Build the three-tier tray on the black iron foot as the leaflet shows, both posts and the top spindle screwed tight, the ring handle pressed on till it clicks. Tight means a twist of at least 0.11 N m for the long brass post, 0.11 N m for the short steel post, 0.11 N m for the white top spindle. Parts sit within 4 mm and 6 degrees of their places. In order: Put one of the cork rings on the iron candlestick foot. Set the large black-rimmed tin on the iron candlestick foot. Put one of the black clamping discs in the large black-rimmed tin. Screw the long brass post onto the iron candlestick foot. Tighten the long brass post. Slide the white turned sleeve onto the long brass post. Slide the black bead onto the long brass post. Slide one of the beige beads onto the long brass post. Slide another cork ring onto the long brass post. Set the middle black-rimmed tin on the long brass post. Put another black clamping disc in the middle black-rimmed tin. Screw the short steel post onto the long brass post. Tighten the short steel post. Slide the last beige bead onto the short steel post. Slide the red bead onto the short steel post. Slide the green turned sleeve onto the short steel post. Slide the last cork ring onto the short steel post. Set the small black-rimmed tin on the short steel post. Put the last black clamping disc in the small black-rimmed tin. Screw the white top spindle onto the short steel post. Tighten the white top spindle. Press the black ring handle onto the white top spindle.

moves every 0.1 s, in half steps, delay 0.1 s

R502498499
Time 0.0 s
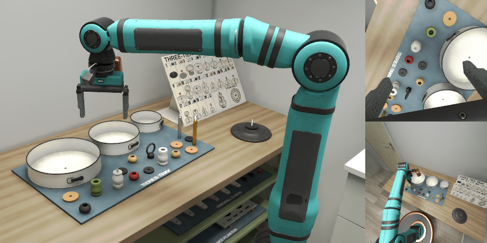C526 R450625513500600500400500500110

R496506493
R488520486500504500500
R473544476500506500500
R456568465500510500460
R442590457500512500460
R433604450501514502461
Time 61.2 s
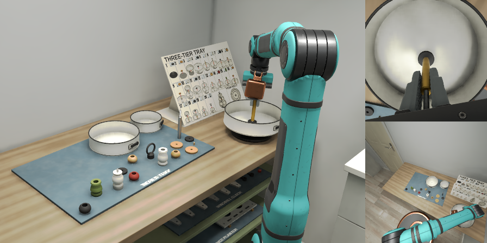C526 R578656618500600500598500479013

R502498499500592500500
R502498499500630500500
R502498499500650500500
R500498500500658500500
R500498500502660499500
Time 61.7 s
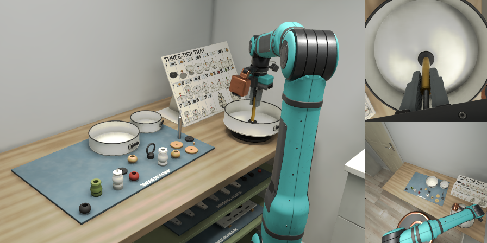C526 R578656618500600500566500425013

R500498500502662499500
R500498500502662499500
R500498500500662500500
R500498500500662500500
R500498500500660500500
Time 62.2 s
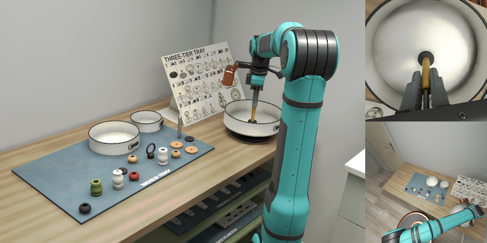C526 R578656618500600500468500405013

R500498500500660500500
R500498500499660498500
R500498500499662498500
R501498502499662498500
R501498502500662500500
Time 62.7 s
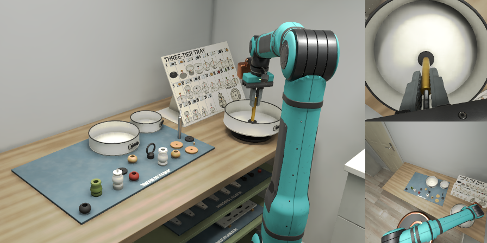C526 R578656618500600500402500480013

R501498502500662500500
R501498502500662500500
R501498502500662500500
R503498501500660500500
R503498501500660500500
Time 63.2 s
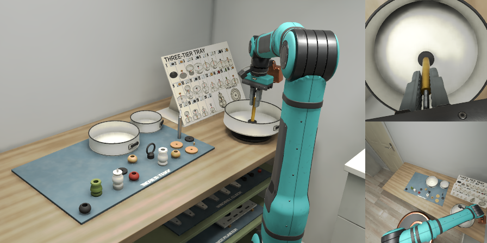C526 R578656618500600500433500575013

R503498501500660500500
R503498501500662500500
R503498501500662500500
R503498501500662500500
R502498499500662500500
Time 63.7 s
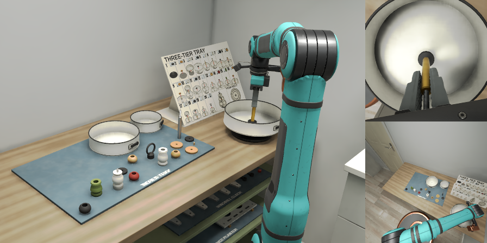C526 R578656618500600500531500595013

R502498499500662500500
R502498499500654500500
R502498499500614500500
R502498499500570500500
hold
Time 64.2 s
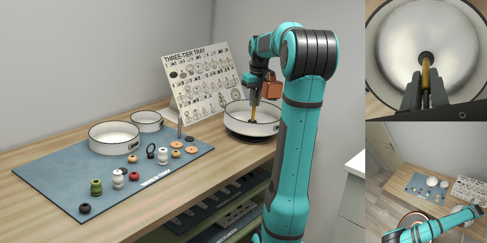C526 R578656618500600500595500531013

hold
hold
hold
R502498499500500500510
R502498499500500500509
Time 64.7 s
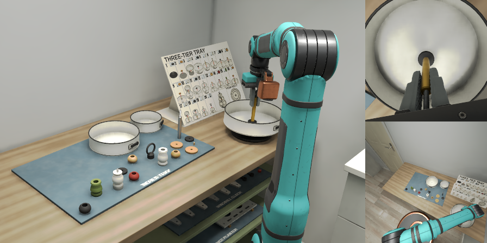C526 R578656618500600500597500522014

hold
hold
R501496497500492500500
R499496498500454500500
R499496498501408502500
R499498498501370502500
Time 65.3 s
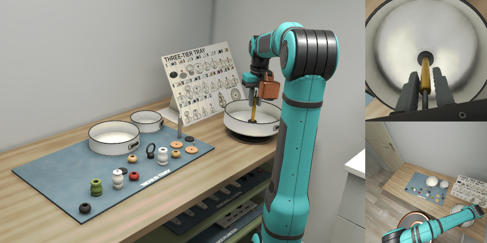C526 R578656618500600500596500527022

R501498497500350500500
R501498497500344500500
R501498497502342499500
R499498498500340500500
R499498498502340499500
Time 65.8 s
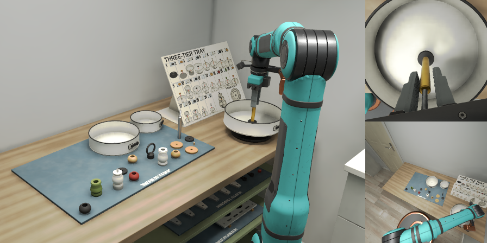C526 R578656618500600500538501593022

R499498498500340500500
R499498498501340502500
R501498497501340502500
R502498499501340502500
R501498497503340501500
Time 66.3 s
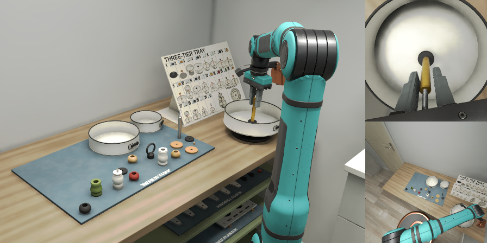C526 R578656618500600499439500579022

R499498498502340499500
R499498498502340499500
R499496498500342500500
R502496499500342500500
R502496499498342501500
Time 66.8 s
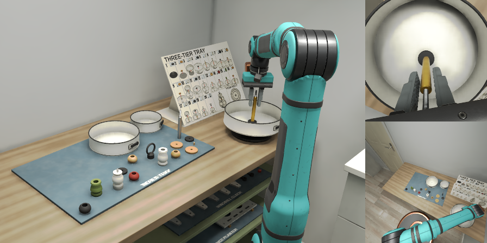C526 R578656618500600500401500487022

R502498499500340500500
R501498497500340500500
R499498498501340502500
R499498498498340501500
R499498498498340501500
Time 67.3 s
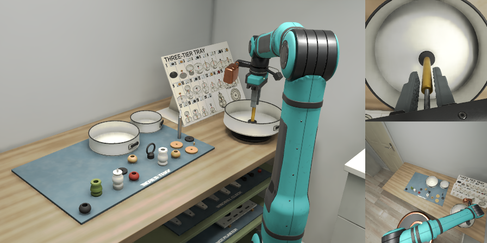C526 R578656618500600500461501408022

R499498498498340501500
R501498497500340500500
R501498497500340500500
R502498499500342500500
R500498500500348500500
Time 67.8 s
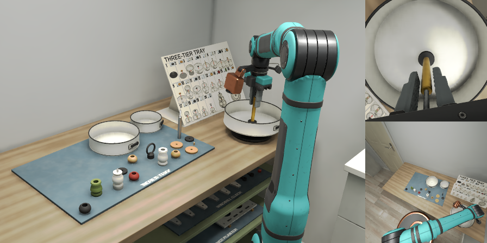C526 R578656618500600500560500420022

R500498500500388500500
R499498498500432500500
hold
hold
hold
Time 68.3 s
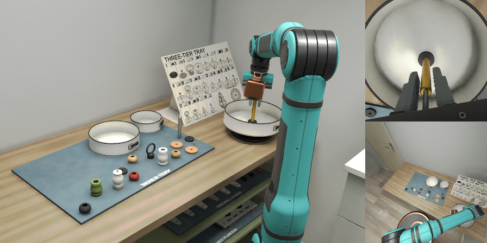C526 R578656618500600500597500478022

R501498497500500500478
hold
hold
hold
R501498497500508500500
R501498497500546500500
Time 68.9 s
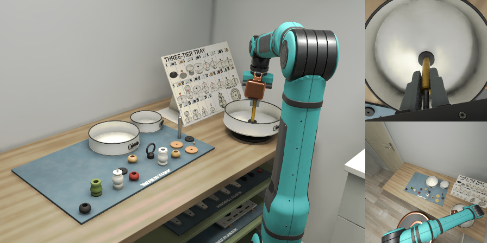C526 R578656618500600500598500479013

R501498497500592500500
R501498497500630500500
R501498497500650500500
R501498497500658500500
R499498498500660500500
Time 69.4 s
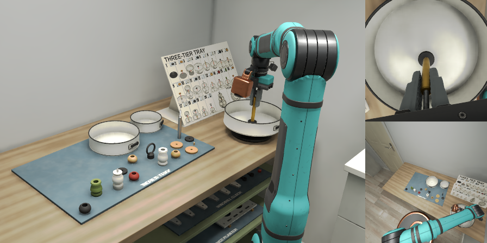C526 R578656618500600500572500431013

R500498500500660500500
R500498500500660500500
R500498500500660500500
R500498500500660500500
R500498500500660500500
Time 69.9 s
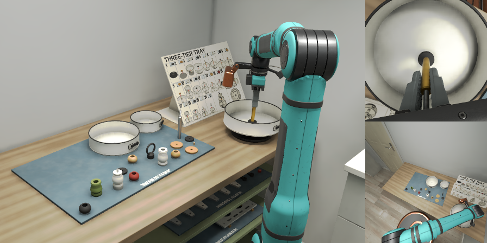C526 R578656618500600500477500403013

R500498500500658500500
R500498500500658500500
R500498500500660500500
R501498502500660500500
R501498502500660500500
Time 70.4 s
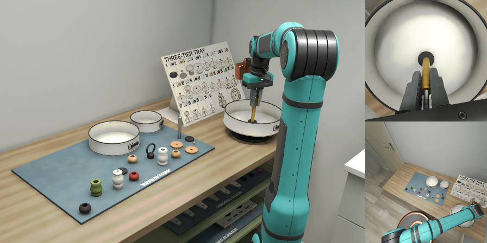C526 R578656618500600500404500471013

R501498502500660500500
R501498502500660500500
R501498502500660500500
R501498502500660500500
R503498501500660500500
